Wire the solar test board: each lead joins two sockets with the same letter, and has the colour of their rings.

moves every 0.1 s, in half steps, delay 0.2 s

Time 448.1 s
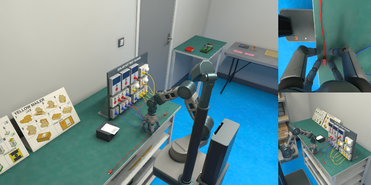C532 R536796588499600499484501599040t500472657i528500658m500530657r470500658e584685559

R500498500
hold
R500498500
hold
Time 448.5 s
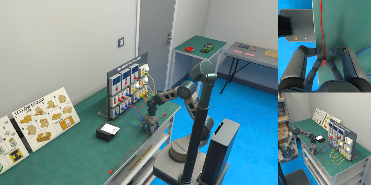C532 R535796588499600499484501599040t500472657i528500658m500530657r470500658e584685559

hold
R503496503500498500500
R504494506500496500500
R503500503
R500506500
hold
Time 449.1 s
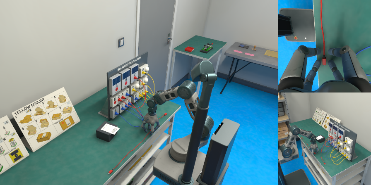C532 R536795588499600499483501599040t500472657i528500658m500530657r470500658e584685559

hold
hold
R500498500
hold
hold
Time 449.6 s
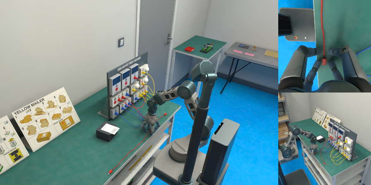C532 R536796588499600499483501598040t500472657i528500658m500530657r470500658e584685560

hold
Rm500493501r507500501
hold
Rm500493501r508500501
Rm500491499r510500499
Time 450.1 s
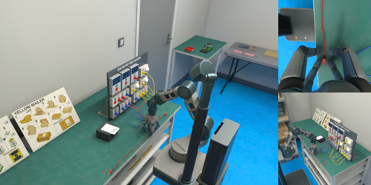C532 R536796588499600499483501598037t500472657i528500658m500527658r473500658e584685560

Rm500492499
Rm500493499r507500498
Rm500490498r509500497
Rm500488496r513500495
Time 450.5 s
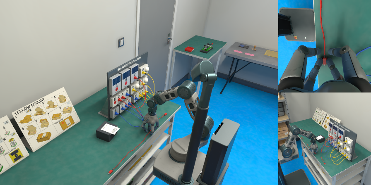C532 R536796588499600499483501598030t500472657i528500658m500520659r480500659e584685560

Rm500486495r515500494
Rm500484492r516500492
Rm500483492r517500492
hold
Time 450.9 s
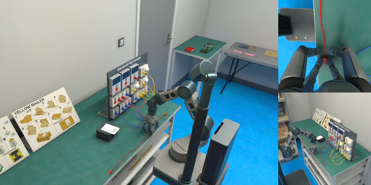C532 R536796589499600499483501598029t500472657i528500658m500519660r481500659e584685560

R500498500501498498500
R497480503506492496500
R493458506512486492500
R490440509515482491500
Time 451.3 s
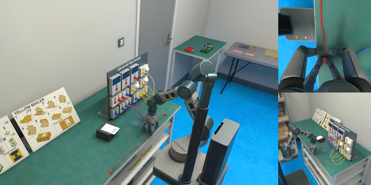C532 R536795589500600499481500598028t500472657i528500658m500519659r482500659e584685560

R484430513515482491500
R478424517515482491500e502488484
R471422518516480492500e496490488
R467422521516478494500e490492494
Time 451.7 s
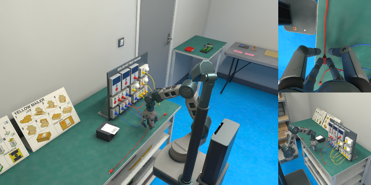C532 R534782591505599510469492595028t500472657i528500658m500519659r482500659e585681556

R464424524516476494500
R463424526516474494500
R465424527515470495500
R471424529515468495500
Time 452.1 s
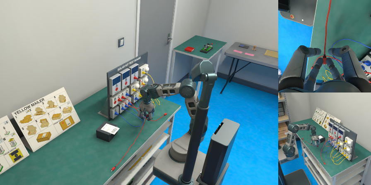C532 R527766596506597522453484587028t500472657i528500658m500519659r482500659e584679554

R478424532515468495500
R484422532516468498500
R489420532515468500500
R495420533513468499500
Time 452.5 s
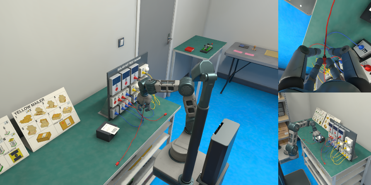C532 R521749602502595532434477572028t500472657i528500658m500519659r482500659e582677556

R495420533513468499500
R491420531513470501500
R488420528510472502500
R474426520508474501500
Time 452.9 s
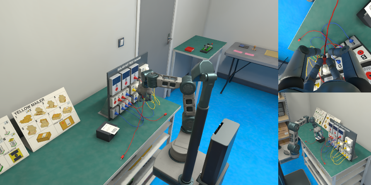C532 R519732609493591540420471552028t500472657i528500658m500519659r482500659e584675557

R456438512508476501500
R436470497506478500500
R424502484506480500500
R425528477504482500500e470512498
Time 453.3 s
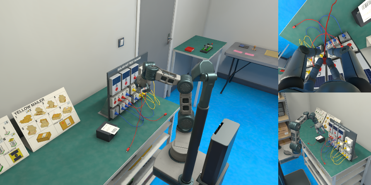C532 R513718613483589543412467535028t500472657i528500658m500519659r482500659e580674558

R432544476502482501500e482514497
R445562481498482499500
R459574485496482498500
R467582491496480498500
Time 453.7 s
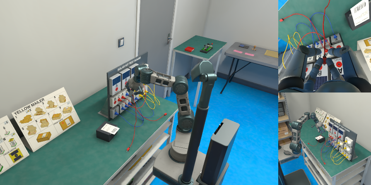C532 R497724609478588542408467522028t500472657i528500658m500519659r482500659e573676559

R474584495496478500500
R477586499496478500500
R475584503497480501500
R471576507499480502500
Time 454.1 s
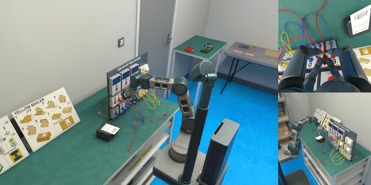C532 R491741607474589537405469509028t500472657i528500658m500519659r482500659e573678559

R468562515500478504500
R468544519502476505500
R467528521504476506500
R472516521504476506500
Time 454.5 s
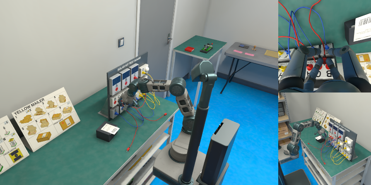C532 R484755609468589533405468495028t500472657i528500658m500519659r482500659e570681562

R478508517502478505500
R488504512500486504500
R496502505501494503500
R497500501
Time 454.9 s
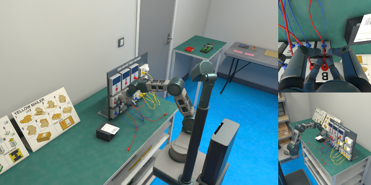C532 R478758613460587529409465479028t500472657i528500658m500519659r482500659e568683565

R498500499500498500500
R500500500
hold
hold
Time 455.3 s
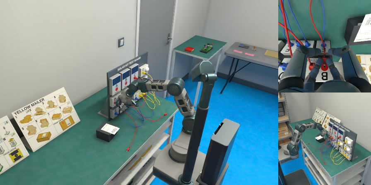C532 R478758614459587529409465477028t500472657i528500658m500519659r482500659e568684566

hold
R491500507
R482500512e484512508
R482500512e484512508
R488498508e490512504
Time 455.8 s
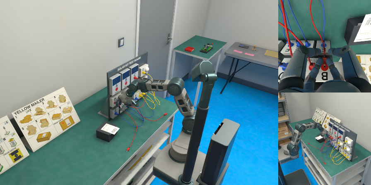C532 R477758614459587529409465477028t500472657i528500658m500519659r482500659e567684567

R491496505503500503500e498506499
R493498506504500506500e503500499
R493496506505500509500
R491494505507502509500
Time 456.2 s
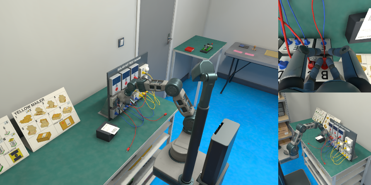C532 R475758616459586529409465477028t500472657i528500658m500518659r482500659e565686568

R491494507506502511500m500496497r504500498
R490494509506500511500m500495496r506500496
hold
Rm500491495r509500495
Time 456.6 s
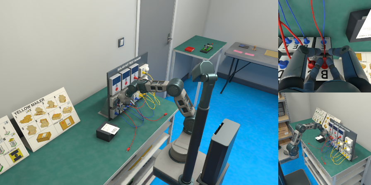C532 R474758616455583532411461476028t500472657i528500658m500518659r482500659e567685566

Rm500489495r511500495
R491492507m500486495r513500495
hold
R488492508504500506500
R488490508507500509500
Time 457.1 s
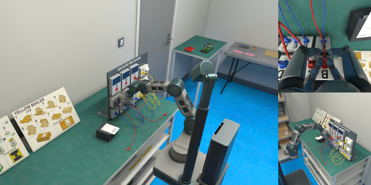C532 R474758616453582533412459475028t500472657i528500658m500518658r482500658e568685566

R488488508508500512500
R487486510510502513500
R485484511509502515500
R485484511509500515500
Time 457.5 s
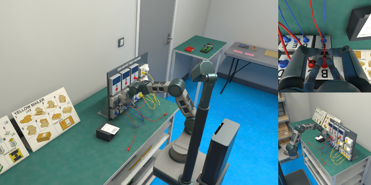C532 R474758616450579535414457474028t500472657i528500658m500518658r482500658e569685565

R493496506
hold
R491496505
R491498505
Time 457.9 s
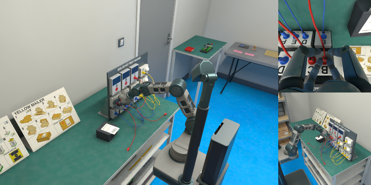C532 R473756617445574539417452472028t500472657i528500658m500518659r482500658e571684564

R491500507
R491502507
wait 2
Rm500508500r493500500
Rr492500499
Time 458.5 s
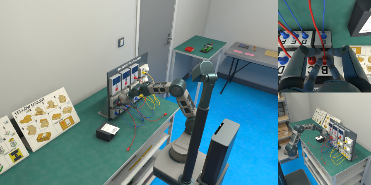C532 R473756617445574539417452472028t500472657i528500658m500518659r482500658e570685564

Rm500508499
Rm500510501r490500501
Rm500511504r490500504
Rm500508504r493500504
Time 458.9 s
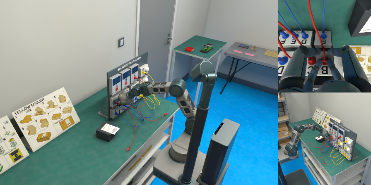C532 R472757617444574539417452472030t500472657i528500658m500521657r479500656e570685564

hold
hold
hold
R500494500508500512500
R506488496515502521500
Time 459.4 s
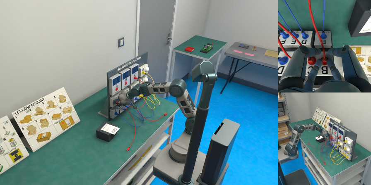C532 R472756617445574539417452472032t500472657i528500658m500522657r478500657e570685564

R512482492517502527500
R513486490516500524500m500497501r503500501
R509494493511500515500m500495500r504500499
R504496495m500496499
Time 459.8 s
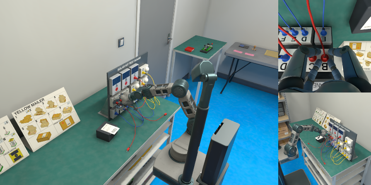C532 R473754617437563545423445468037t500472657i528500658m500527659r473500659e575684561

Rm500500498r500500498
R500500500r499500499
hold
hold
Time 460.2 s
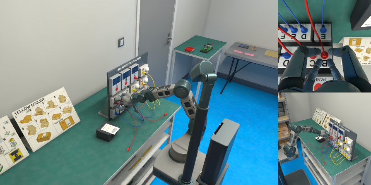C532 R474753616432556548427441465033t500472657i528500658m500523658r477500658e577683559

Rt500511500i492500500m500492500r508500500
Rt500513501i492500501
Rt500512500i492500501
Ri492500501
Rt500505499i492500500
